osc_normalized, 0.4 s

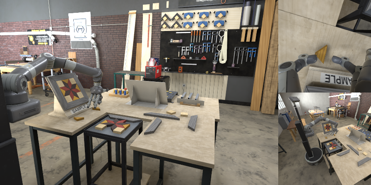R 680 -120 49, -7 -1 -100, -97 -22 7, 42, tips 0 -34 158, 30 125 157, 0 31 160, -30 125 157. Base. Camera -595 -1055 543, 90 38 -24, 39 -92 1

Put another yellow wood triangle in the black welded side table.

[0.064, 0.069, -0.001, -0.017, 0.013, -0.195, 0.45, 0.000, 0.000, 0.000, 0.000, 0.000, 0.000, 0.000, 0.000, 0.000, 0.000, 0.000, 0.000, 0.000, 0.000, 0.000]
